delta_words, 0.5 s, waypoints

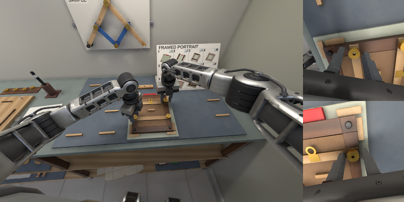R 82 463 426, 1 100 -1, 99 -1 15, 36. L -85 456 308, 0 100 0, 32 1 95, 39. Base. Head 6 48. Camera 527, 0 74 67, 100 0 0

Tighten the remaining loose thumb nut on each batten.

R right 0 L down 7 ccw 16 B500500500 E501500
